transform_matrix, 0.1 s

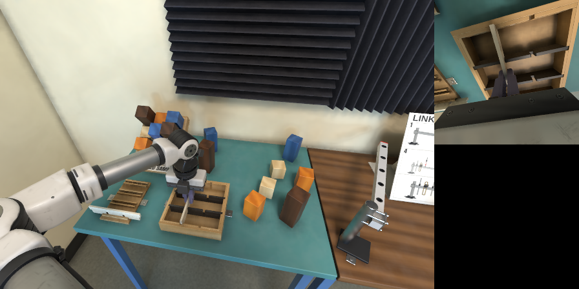R 681 0 48, -2 1 -100, -34 -94 0, 5. Base. Camera 254 -15 610, 77 -14 -63, -18 -98 0
matrix: 0.939 -0.345 -0.017 0.681 -0.345 -0.939 0.011 0.000 -0.020 -0.005 -1.000 0.048; gripper: 0.005
base: 0.000 0.000 0.000

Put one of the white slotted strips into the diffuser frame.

matrix: 0.937 -0.348 -0.014 0.683 -0.348 -0.938 0.001 0.002 -0.014 0.004 -1.000 0.044; gripper: 0.000
